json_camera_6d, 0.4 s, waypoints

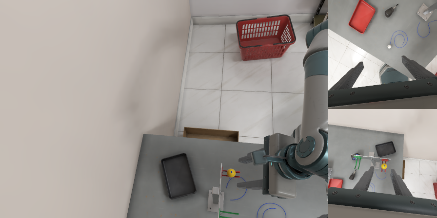R 214 171 657, -24 35 91, 19 -90 40, 56. L 462 362 648, 19 43 88, -53 -71 46, 128. Camera 1053, -19 -43 -88
{"right": {"position": [0.214, 0.171, 0.657], "rotation": [-0.953, -0.264, -0.149, 0.187, -0.899, 0.397], "gripper": 0.056}, "left": {"position": [0.462, 0.362, 0.648], "rotation": [-0.830, 0.551, -0.092, -0.525, -0.714, 0.463], "gripper": 0.128}}

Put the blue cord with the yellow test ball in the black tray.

{"right": {"position": [0.201, 0.187, 0.723], "rotation": [-0.953, -0.264, -0.149, 0.187, -0.899, 0.396], "gripper": 0.056}, "left": {"position": [0.461, 0.362, 0.648], "rotation": [-0.830, 0.550, -0.093, -0.525, -0.714, 0.463], "gripper": 0.128}}
